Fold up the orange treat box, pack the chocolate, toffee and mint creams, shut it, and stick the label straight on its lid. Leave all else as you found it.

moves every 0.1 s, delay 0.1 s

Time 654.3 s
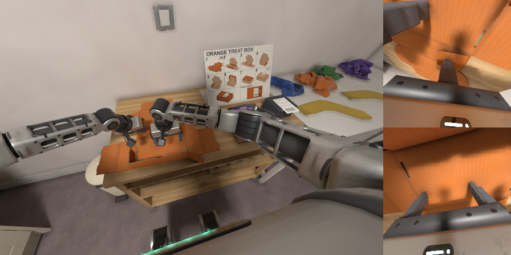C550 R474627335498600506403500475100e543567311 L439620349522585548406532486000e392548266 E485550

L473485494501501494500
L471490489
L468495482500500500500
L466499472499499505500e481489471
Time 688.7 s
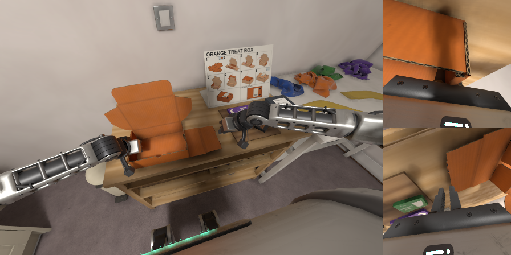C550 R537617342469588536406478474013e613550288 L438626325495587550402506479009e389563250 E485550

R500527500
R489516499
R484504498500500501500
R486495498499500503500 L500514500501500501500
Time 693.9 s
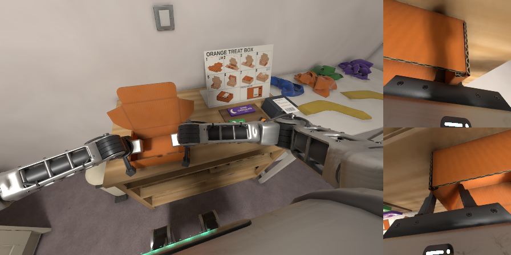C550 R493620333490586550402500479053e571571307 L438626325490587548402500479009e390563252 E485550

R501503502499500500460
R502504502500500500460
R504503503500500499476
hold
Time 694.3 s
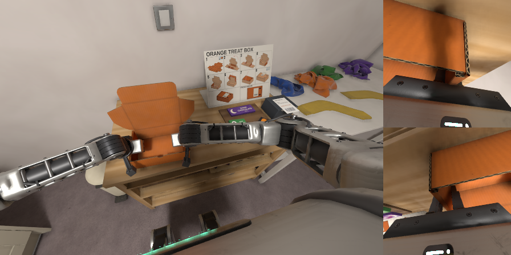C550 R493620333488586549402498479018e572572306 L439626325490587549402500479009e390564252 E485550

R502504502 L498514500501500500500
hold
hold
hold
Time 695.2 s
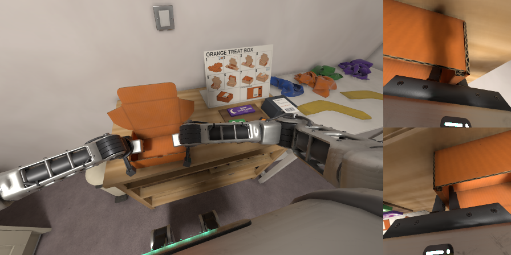C550 R494620333490586550402500479010e572571307 L438626324490587548402500479026e390563252 E485550

R500517501 L502473493e492488499
R500518500 L502463489501500500500
R501517500 L499462488500500498500
R501515500 L493466489498502493500
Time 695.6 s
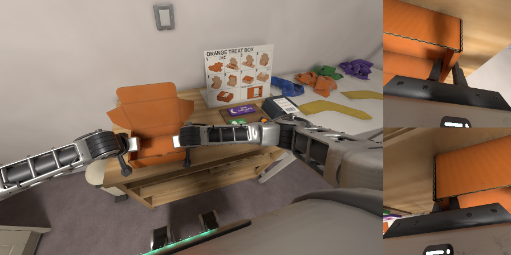C550 R494624333489586549402500479010e572572306 L439612320490587549402501479026e386557250 E485550

R502515500 L479478491494505483500
R502516500 L467487495491507474500
R502516500 L462490497491506471500e481480455
L464488499493506472500e491493466
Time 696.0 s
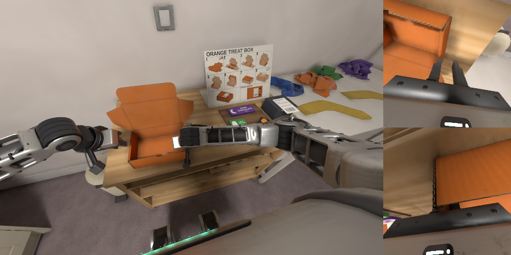C550 R494625333490587548402500479010e571573306 L429603316518590540405526485026e376547234 E485550

L476492500496504481500e497500481
L491497501499502492500
hold
hold
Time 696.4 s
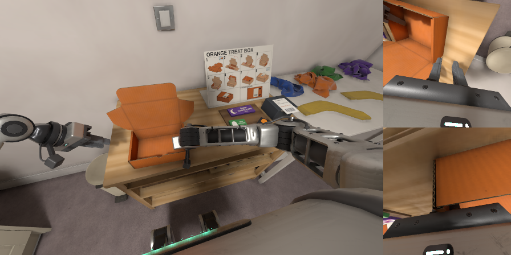C550 R494626333490587548402500479010e571573306 L420601316540585535412547487026e376547229 E485550

L500501501
hold
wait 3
R502514501502500500490 L498502518497503489474
L494503535495505479500
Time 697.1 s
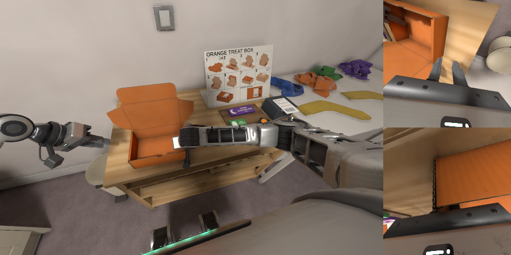C550 R494626333490587548402500479010e571573306 L420601316540585535412546487026e375547229 E485550

L493502539495505476500
L495501532496505480500
L496501527496504483500
L495501527496504484500
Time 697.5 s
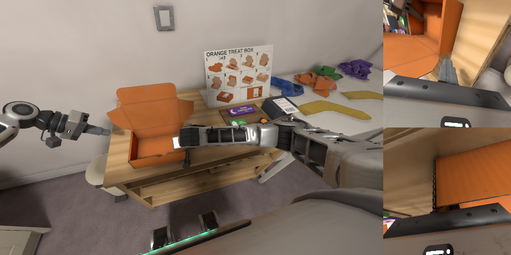C550 R494626333490587548402500479009e571573306 L418601330567570525430571490000e382555245 E485550

L503501524497503486500
L516501521498502489500
L523501512
L523501501501498501500
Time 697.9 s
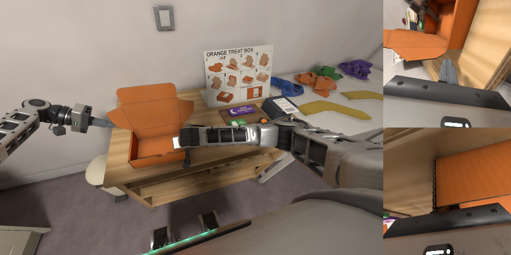C550 R494626333490587548402500479009e571573306 L421601340582554518447584490000e393559261 E485550

L516501489504496505500
L510499480508495509500
L510498477510493511500e472494452
L515497478512492511500
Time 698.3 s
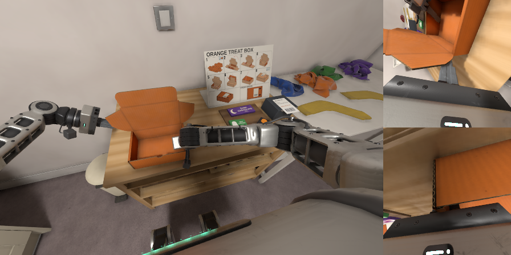C550 R494626333489587548403500478009e572572306 L429600335575560528440579493000e385559245 E485550

R503514501 L521497483515491511500
L525496489518490510500
L527495496517491509500
L526496502514493510500
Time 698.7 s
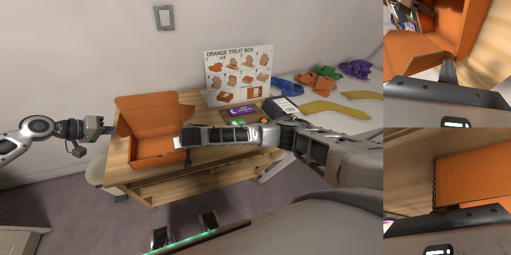C550 R493625333487587547403498476009e572572306 L437598329559561553427569501000e379556232 E485550

L524497509512494510500
L523498517510494510500
L519499524509493510500
L511499525506495506500
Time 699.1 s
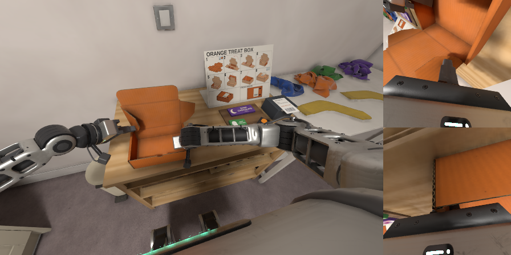C550 R494626333489587548402499479009e572573306 L445597332545559567418557504000e381559235 E485550

R502514501502500499500 L504500522503498502500
L498501519
L498501515500500501500
L498500510
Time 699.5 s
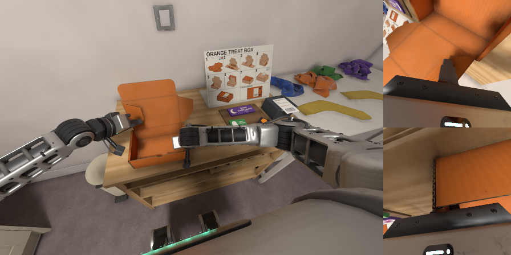C550 R494626333490587548402500479009e571573306 L448596341538557572415552503000e386564243 E485550

hold
hold
hold
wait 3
L499501486500500499530
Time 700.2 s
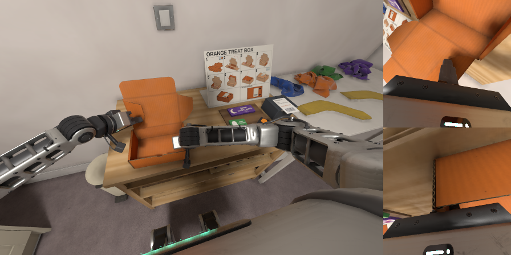C550 R494626333490587548402500479009e571573306 L448596343538558572415552503000e386564244 E485550

L497502471499501498500
L491504471495504495500
L486504479491506491500
L482503483490506491500
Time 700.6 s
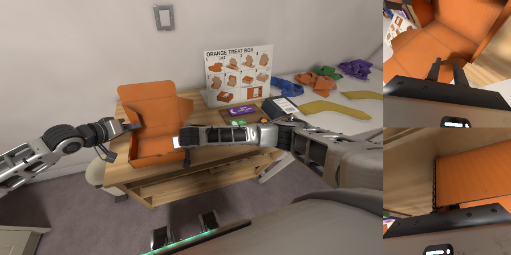C550 R494626333490587548402500479009e571573306 L445597332544559568418557504030e382561236 E485550

L482503479492502499500
L486506474495498509500
R501512501 L494510472496495517500
R501510501 L499510475497493522500
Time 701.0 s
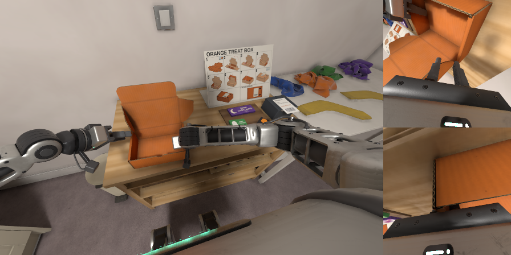C550 R494625333490587548402500479009e571573306 L439599320539569561414550498030e377552228 E485550

R500508501 L502512477496491526500
R500506501 L505516478495490530500
R499503501 L506518483495491528500
R499501501 L504519492495493521500
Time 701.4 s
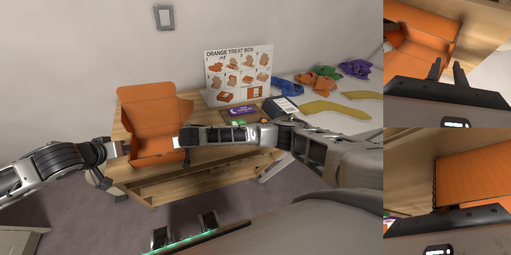C550 R494625333490587548402501479009e571573305 L440604311504580560402516485030e380558232 E485550

R499499501 L501522501496495513500
L499525510
R499500501 L497526514
R499500501500501500500 L496526516
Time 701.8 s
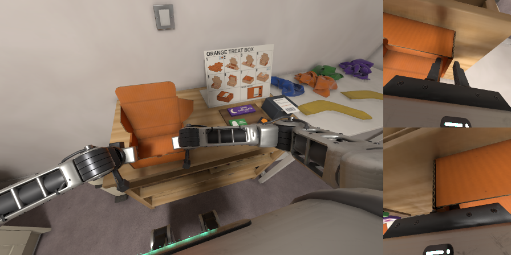C550 R494625333490587549402501479009e571573305 L440615313488582556402500479030e388568241 E485550

L498520512
L499509505
L500502501
hold
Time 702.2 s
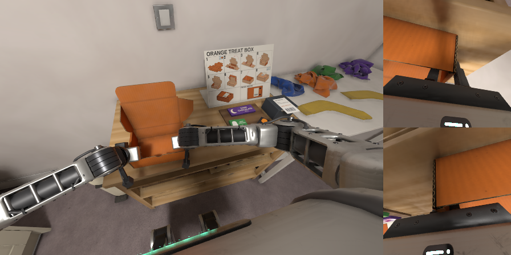C550 R494625333490587549402500480009e571573305 L439620317488582556402500479030e390570241 E485550

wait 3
R500499499 L500500499
hold
R500500499 L500500499
hold
L500500500
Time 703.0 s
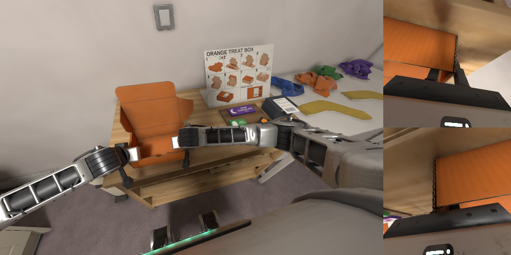C550 R494625333490587549402500480009e571573305 L440620316488582556402500479030e389570241 E485550

B501500500
B507500500
B516500500
B520500500
B513500500
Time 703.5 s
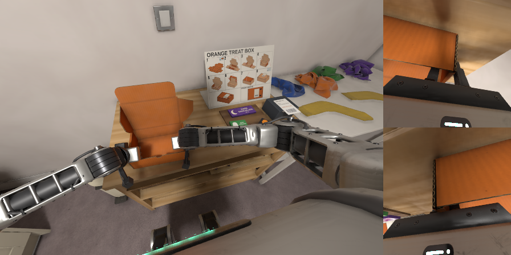C550 R494625333490587549402500479009e571573306 L439620316488582556402500479030e389570241 E485550

hold
hold
hold
hold
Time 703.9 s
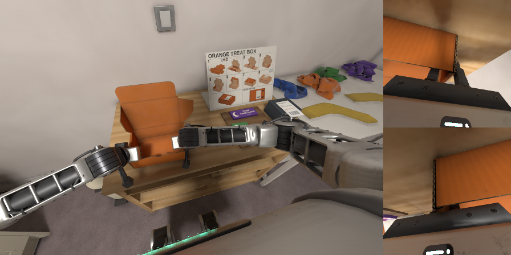C550 R494625333490587549402501480009e571573305 L440620316488582556402500479030e389570241 E485550

hold
R500499500500500500540 L500500500500500500470
R499499500500499500540
R499499500500499500540
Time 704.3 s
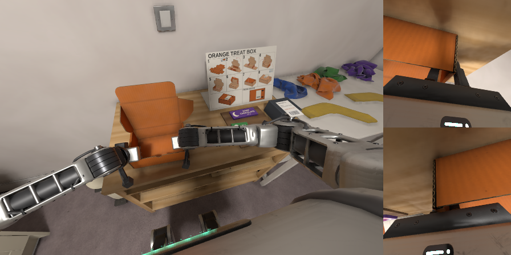C550 R494625333490587549402500480030e571573305 L440620316488582556402500479009e389570241 E485550

R500496499500499500537
R501479494498500500500
R503461490495500499500 L499500500
R507455490493497498500 L499501500
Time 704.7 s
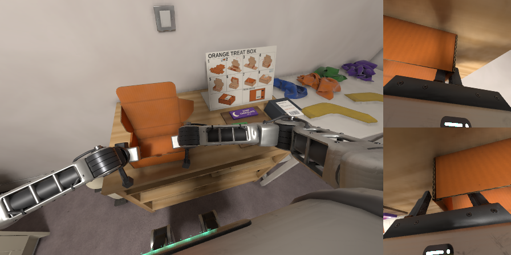C550 R494621331490587548402500479082e571572306 L440620316488582556402500479009e389570241 E485550

R514459495492493496500e510477512 L499503500
R531470506491484491500 L500504500
R548479518489474488500 L500505500
R556485524488469487500 L500507500
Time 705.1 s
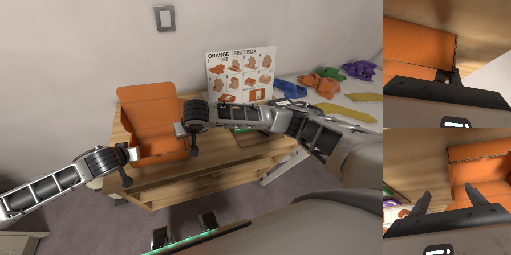C550 R501604330491593536406504466082e577562310 L439620317488582556402500479009e389570241 E485550

R556488527489469488500 L500508500
R552497532492470491500 L500508500500499500500
R549506538495471494500
R549510540496472495500
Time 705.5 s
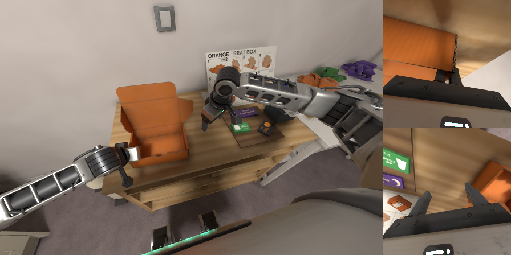C550 R527600344495598517436510424082e597549305 L439620317488582556402500479009e389570241 E485550

R548510540496472496500
R548511540496472496500
R549511540497472496500
R549511539497471496500
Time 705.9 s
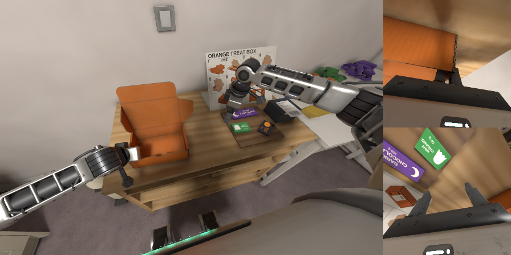C550 R546603359495599509468507406082e600546304 L439620317488582556402500479009e389570241 E485550

R548510539497472496500
R544510536497474496500
R541509534497476495500
R530507525498482496500
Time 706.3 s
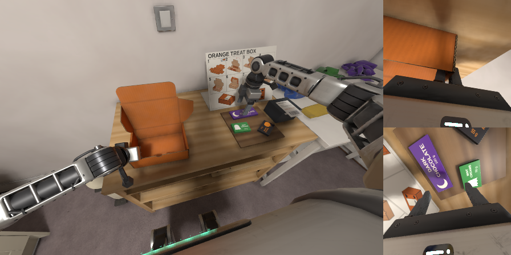C550 R569608377497600502513502401082e592546310 L439620317488582556402500479009e389570241 E485550

R513503512499491498500
hold
hold
hold
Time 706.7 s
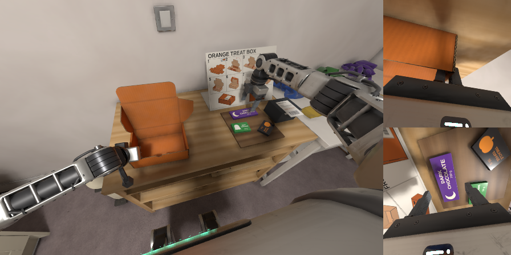C550 R574609382499600500525500403082e588546312 L439620317488582556402500479009e389570241 E485550

R500501500
R500504500
R499517500e497503501
R498530501500499500500
